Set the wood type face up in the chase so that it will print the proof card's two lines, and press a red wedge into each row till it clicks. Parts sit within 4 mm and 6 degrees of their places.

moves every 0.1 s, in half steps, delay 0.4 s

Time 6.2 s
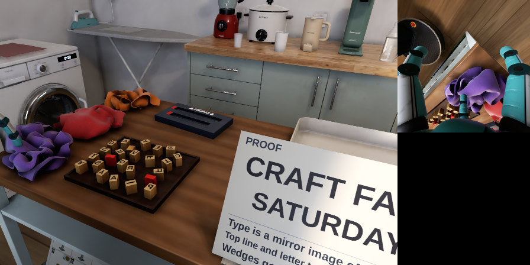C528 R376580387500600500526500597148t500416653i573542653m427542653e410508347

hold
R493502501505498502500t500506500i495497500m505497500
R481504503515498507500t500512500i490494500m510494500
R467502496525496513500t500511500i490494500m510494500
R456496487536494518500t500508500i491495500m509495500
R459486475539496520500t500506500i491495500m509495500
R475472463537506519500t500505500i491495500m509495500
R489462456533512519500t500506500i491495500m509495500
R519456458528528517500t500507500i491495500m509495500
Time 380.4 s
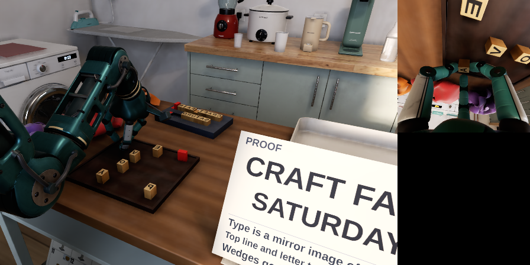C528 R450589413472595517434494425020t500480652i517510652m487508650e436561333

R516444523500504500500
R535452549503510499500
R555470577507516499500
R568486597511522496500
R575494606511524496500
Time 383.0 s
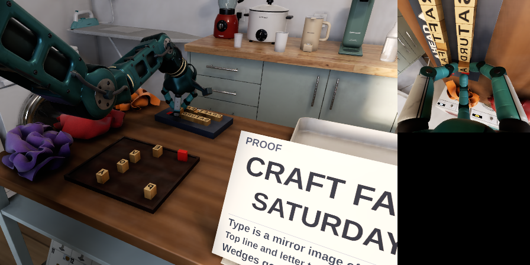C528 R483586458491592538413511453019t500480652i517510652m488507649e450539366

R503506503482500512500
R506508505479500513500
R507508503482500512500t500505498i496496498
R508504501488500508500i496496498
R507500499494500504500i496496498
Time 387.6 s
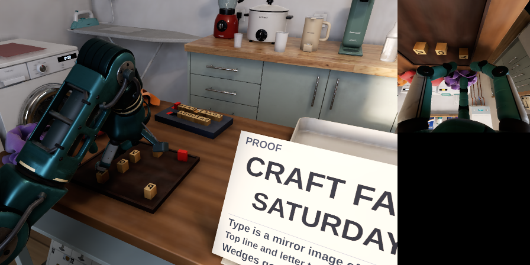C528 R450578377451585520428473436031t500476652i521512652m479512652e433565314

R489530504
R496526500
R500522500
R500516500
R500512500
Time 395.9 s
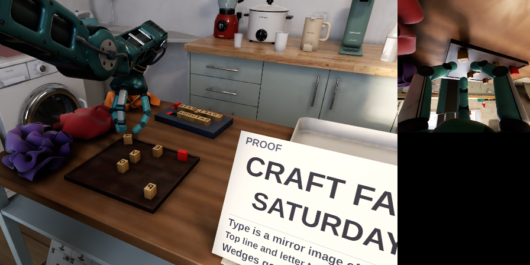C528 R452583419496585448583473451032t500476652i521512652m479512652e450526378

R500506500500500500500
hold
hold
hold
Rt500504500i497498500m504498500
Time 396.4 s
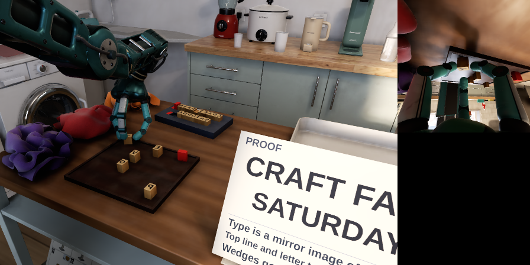C528 R452589419496585447583473451032t500476652i521512652m479512652e450526378

hold
Rt500504500i496498500
Ri499499500m504498500
Ri497498499m502499499
Rt500504498i494497497m505497497
R500498500
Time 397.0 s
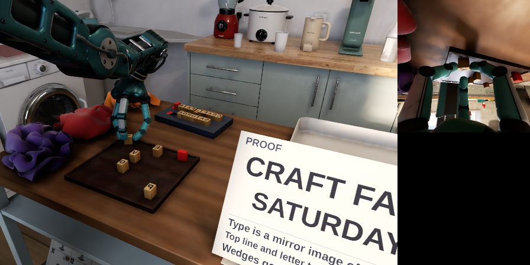C528 R452589419496585447583473451028t500478652i520511652m480511652e450525378

R501492498t500505498i494496498m504498499
R501478498
R500462500
R503448508503498497500
R512440518509492495500
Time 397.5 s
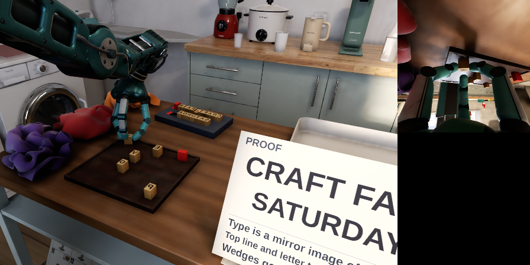C528 R452589419496585447583473451021t500480652i518510652m487508650e450525378

R530440540517480486500
R552446565529464474500
R568458579536446464500
R577466578537430457500
R579470573529418454500
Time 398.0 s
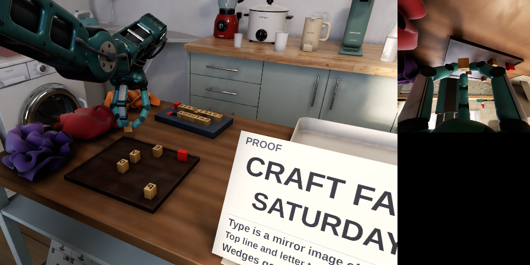C528 R453578420499587450584473452019t500480652i518510652m489507650e449526378

R578476566520410454500
R570480558511406457500
R563484550503406460500
R553486543497406463500
R545488538491404467500
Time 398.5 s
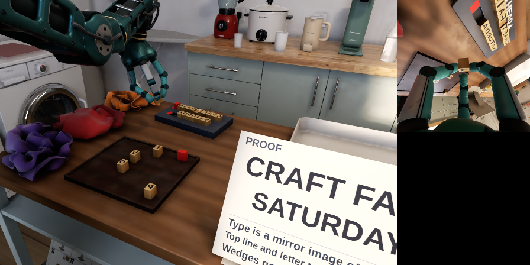C528 R472567440544589488588455488019t500480652i517510652m489507650e447520382

R533492530484406471500
R524496524481406474500
R515502520481404478500
R508504517481402478500
R501508513483402479500
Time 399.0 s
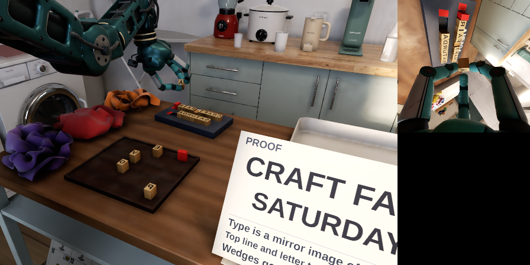C528 R488562454560571538551430550019t500480652i517510652m489507650e447525379

R494510508484402477500
R489512506486402476500
R482514505489402475500
R480518504493402473500
R477520503497402468500
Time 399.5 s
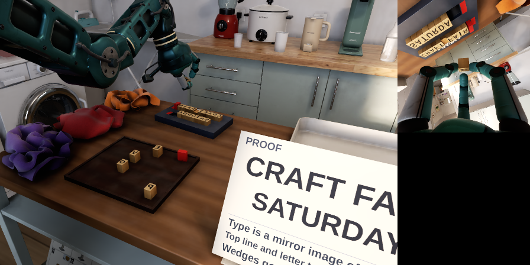C528 R491562460526570567477438575019t500480652i517510652m489507650e451529375

R475526502500404465500
R475532502504406462500
R478544499506414461500
R481552494506426461500
R487556490504448471500
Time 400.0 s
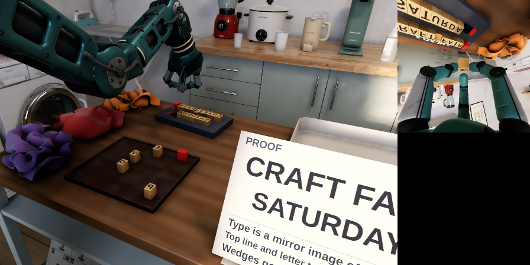C528 R486566462483575564414457528019t500480652i517510652m489507650e455532371

R494552495504474486500
R499542497
R500526500i494496497
R500510500
R500504500
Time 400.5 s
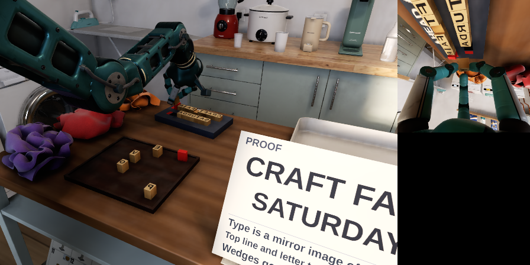C528 R480578461468582548409488461019t500480652i518510652m489507650e455537367

hold
hold
hold
R501508498
R503514497
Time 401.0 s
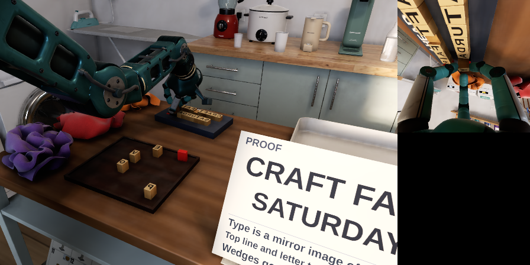C528 R480583461468582548410489458019t500480652i517510652m489507650e455538366

R503512497
R501506498
R498504495
R496502494499500502500
R500502500490500507500
R504506506482500512500
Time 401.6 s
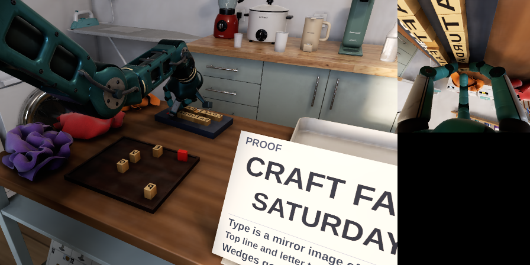C528 R480585460468582548410489458019t500480652i517510652m489507650e455538365

R506508507479500513500i495495497
R507508503482500512500i495495497
R507504499488500508500i495495497
R507500499494500504500i495496498
Ri495496498
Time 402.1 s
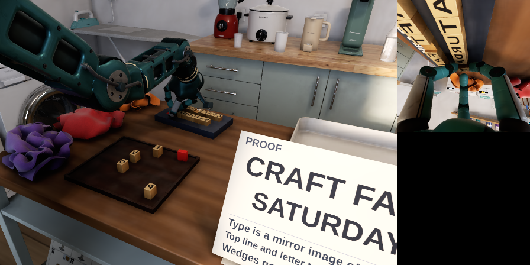C528 R480586460464583543411483459019t500480652i517510652m489507650e457534369

R503500499i495495498
Ri495495497
Ri495495497
Rt500503499i496496498
Rt500501500i499499500
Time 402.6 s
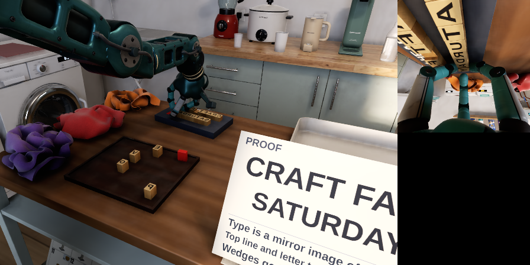C528 R482587460459584535412473461019t500480652i517510652m489507650e461523375

R500500500t500499500i501500500
Rt500499500i501501500m499501500
R500500500t500498500i501501500m498501500
R499498502t500497500i502501500m497502500
R499496502t500496500i502501500
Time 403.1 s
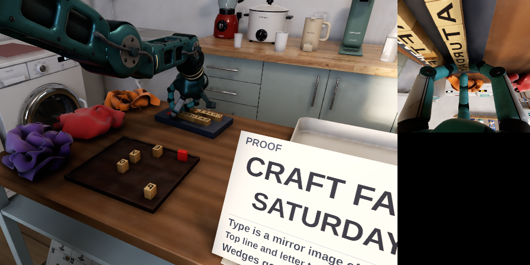C528 R482587460459584535412473461019t500479652i518510653m489507650e461523375

R499492502
R498484499t500499500m495503501
R499470497m494503502
R501456492500504500500m495503502
R502462470500516500500m497502501
R505478445499530502500m498501501
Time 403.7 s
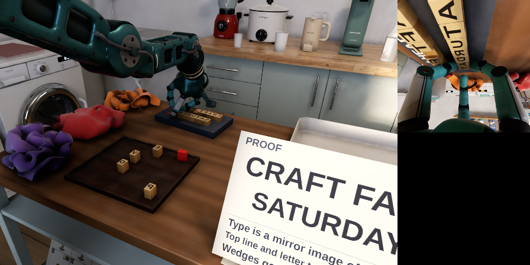C528 R482587461459584535412473461027t500475652i521512653m486508650e461523375

R507488422499542502500
R508488405500550500500
R509492392498558499500
R511494382497564501500
R511496373499570502500
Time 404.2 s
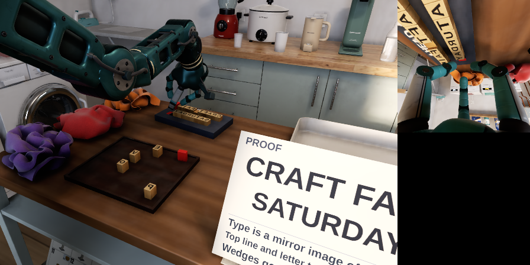C528 R482578455463584539408474471032t500475652i521512653m480512652e458534368

R512496370499572502500
R512498376497568501500
R511502389497562501500
R509506407497552501500
R509510432497538501500
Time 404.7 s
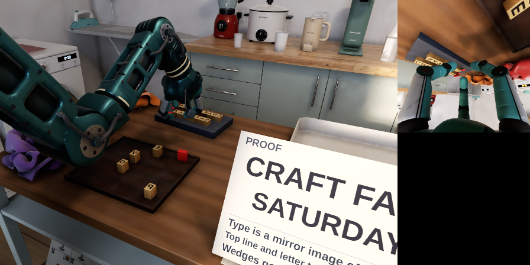C528 R485576430486584552405474516032t500475652i521512653m479512652e449553348

R506512457497524501500
R503512479497512501500
R501510494
hold
R500504500500500500500
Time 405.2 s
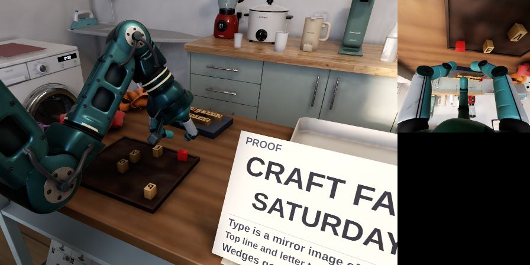C528 R489576400516584551429473566032t500475652i521512653m479512653e442560334

hold
hold
hold
R508516517
R513530530
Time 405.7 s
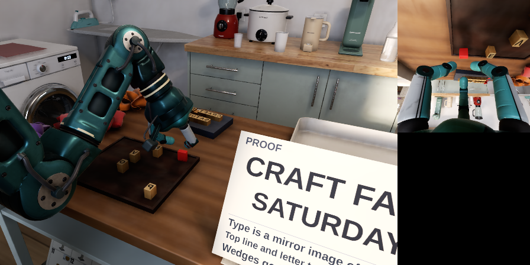C528 R489578397518585550433474569032t500475652i521512653m479512653e441561332

R510534526
R504530515
R500524504
R500520500
R501516498
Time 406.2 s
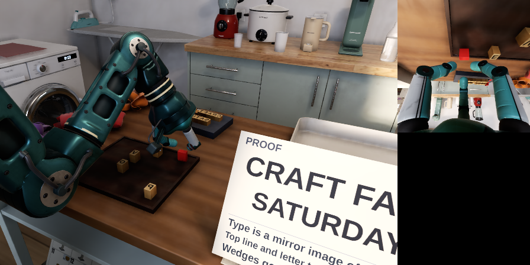C528 R491582401518585550433474570032t500475652i521512653m479512653e442561333

R500512500
R500506500
hold
hold
Rt500503500i497498500m502499500
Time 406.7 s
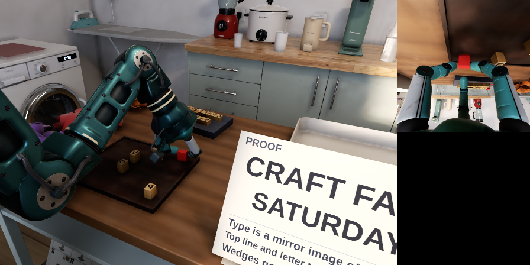C528 R491587402518585550433473569032t500475652i521512653m479512653e441561332

Rt500505500i495497500m504497500
Rt500505500i495497500
Rt500505500m504497500
Rt500502499i496498498m503498499
Rt500504498i492496496m505497497
R500500500
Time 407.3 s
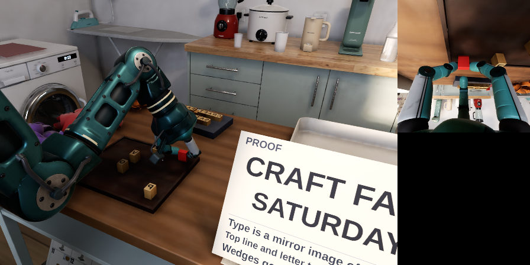C528 R491588402518585550433473570026t500478652i518510653m481511653e441561332

R500494500t500507498i492495497m504497498
R500486500
R500470500i493496497
R498456504500498500500
R493448530499482497500
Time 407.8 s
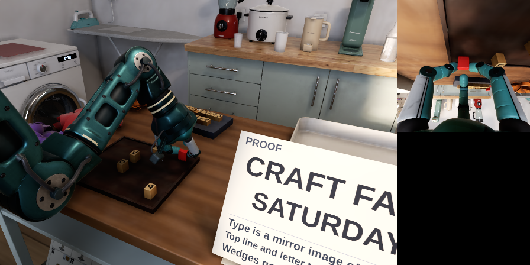C528 R491587402518585550433473570019t500479653i516509652m488507650e441561332

R488452560498462495500
R481462592497442492500
R475468614500430491500
R473472624502422490500
R472474626503420488500
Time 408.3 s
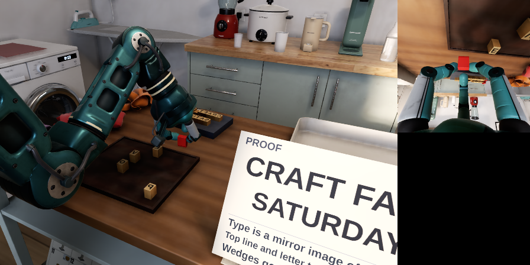C528 R490577406515585551427475564017t500480653i517510653m490506649e443559336

R471476627505418489500
R473478624507420490500
R476480612510428492500
R479486596510440493500
R486492570508454497500
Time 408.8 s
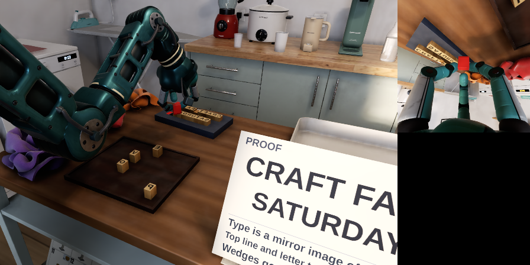C528 R483570436488585551402483505017t500480653i517510653m490506649e448550353

R489496548505468498500
R496500524504484500500
hold
hold
hold
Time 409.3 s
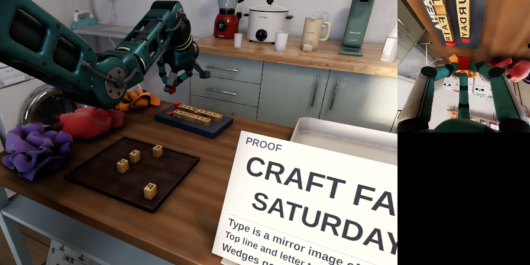C528 R477566460466584542414489451017t500480653i517510653m490506649e455535369

R500506500
R500518500e498520499
R500536500e498538499
R500548500e498548499
R500550500e498548499
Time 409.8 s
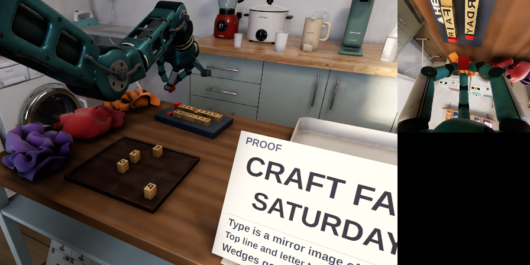C528 R476566462464583542416490447017t500480653i517510653m490506649e456532370

R500546500e498546499
R500534500e500540500
R500516500
hold
R500498500
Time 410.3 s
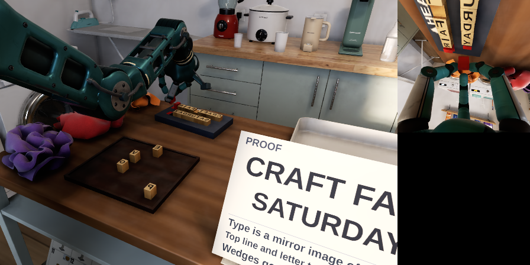C528 R476576462464583542416490447017t500480653i517510653m490506649e456541370

hold
hold
R500518500500498496500
R503530499498498495500
R503526497497498497500
R506510496499500497500
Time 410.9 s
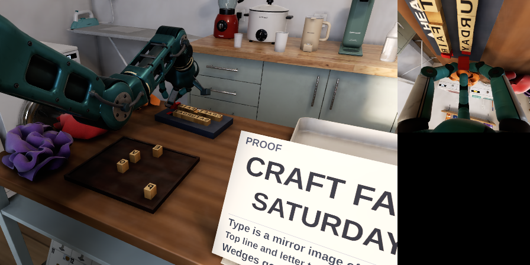C528 R476579462464583542416490447017t500480653i517510653m490506649e456546370

R506504496
R506502496
R503504497
R501508498
R497508497
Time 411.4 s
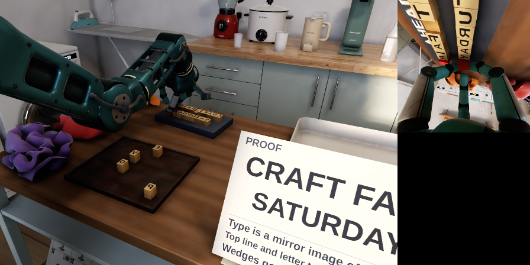C528 R477584462465585541416492446017t500480653i517510653m490506649e456547370

R496504494
R496500494
R500500496497500501500
R502504501490500507500
R506506505482500512500
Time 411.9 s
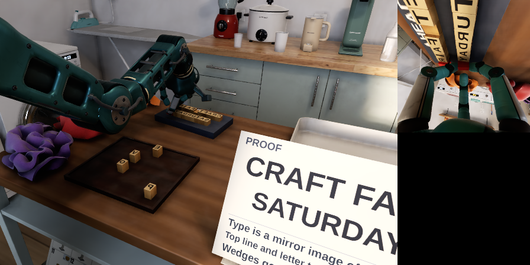C528 R477585461466585541416492447017t500480653i516510653m490506649e456548369

R507508508479500513500
R506508505482500512500
R505506504488500508500
R504504502491500505500
hold
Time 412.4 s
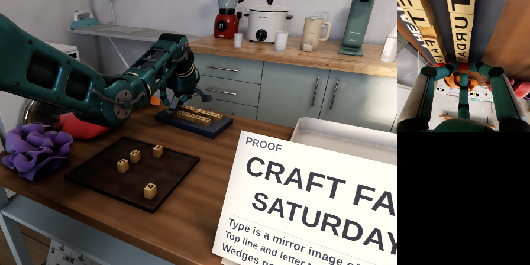C528 R477585462463585536416486447017t500480653i516509653m490506649e457543372

hold
hold
Rt500513494i486491493m507496496
R501504498t500521489i476485485m517490489
R500508500t500526484i469481477m522487483
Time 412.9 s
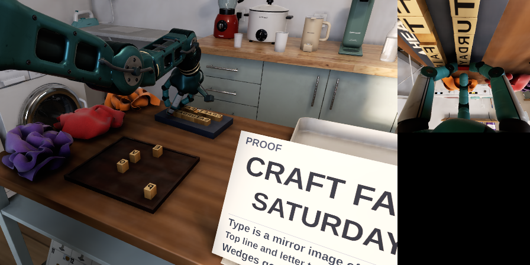C528 R478586462457586527418475449017t500480653i516510653m490506649e461532378

R500510500m515491488
R503516499i469481477m508495494
R503522499i469481477m508496495
R503528499i470481478
R501532498i470481478
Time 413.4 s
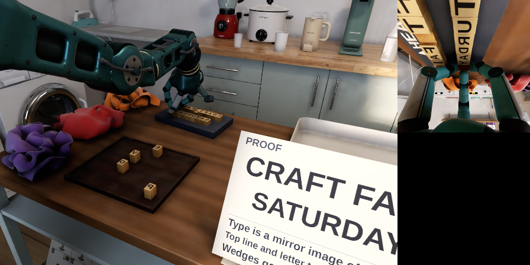C528 R478587463457586527418475449008t500482652i516509653m501499642e461532378

R502534496t500524487i468482477m510494493
hold
hold
R501524498
R501514498
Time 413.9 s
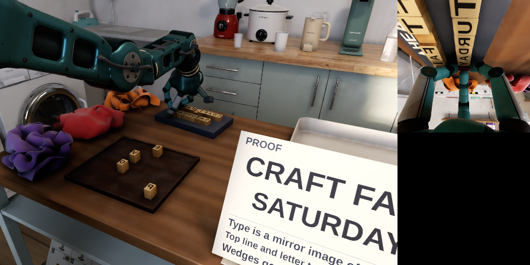C528 R478587463457586528418476449008t500482651i516509652m500500642e461531379

R500508500
R500504500
R500502500
hold
R501502498
hold
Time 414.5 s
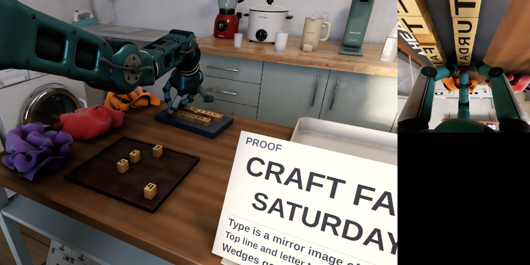C528 R478587463457586527418475449008t500482652i516509652m501500642e460532378

hold
Rt500519490i475486484m508495494
R501504498t500507497i491495496m503498498
Rt500499500i501500500m499500500
R500504500t500499500m499501500
R500504500t500499500i501501500m498501501
R500502500t500498500i502501500m497502501
R500500500t500496499i503502499m495503501
R500496500i503502499
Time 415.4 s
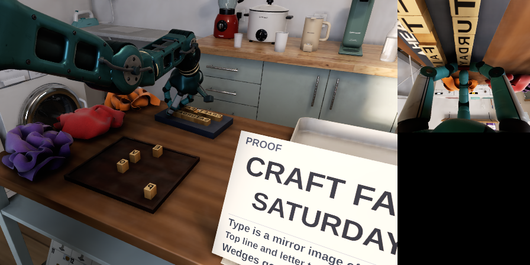C528 R478587463457586527418475449011t500480652i517510653m501500642e460532378

R500490500t500498500m496502501
R500482500t500501500m490506505
R502466501499500497500t500501501m488507507
R508450497497502492500m488507507
R527434493488504477500m492505504
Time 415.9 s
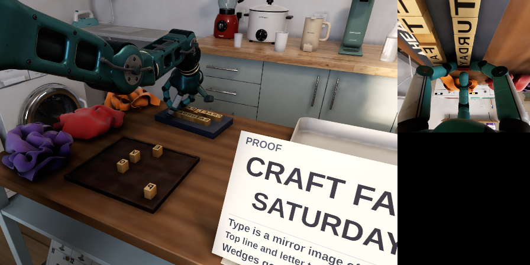C528 R478587463457586527418475449019t500475651i521512652m496502643e460532378

R547428484478504462500t500499500m495503502
R554426483475504454500m497502501
R551436484477504454500m498501501
R541454486481504463500
R529470489485504474500
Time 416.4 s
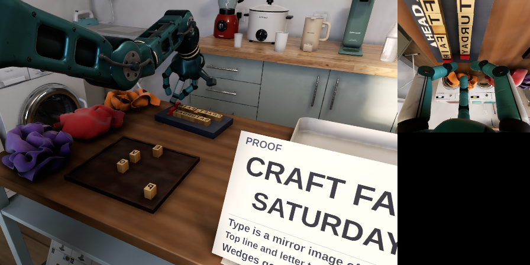C528 R482575461468592523414481452030t500476653i522512652m481511651e460530379

R518486495491502485500
hold
hold
hold
hold
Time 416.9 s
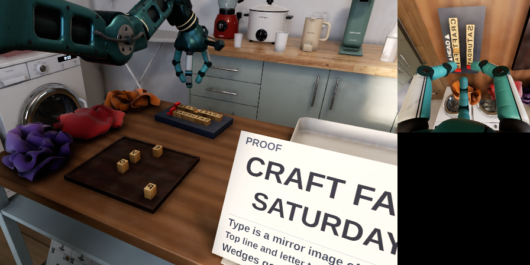C528 R494562457499600507410502457032t500475652i522512652m479512652e456521385

hold
R498502499
hold
R500502500
hold
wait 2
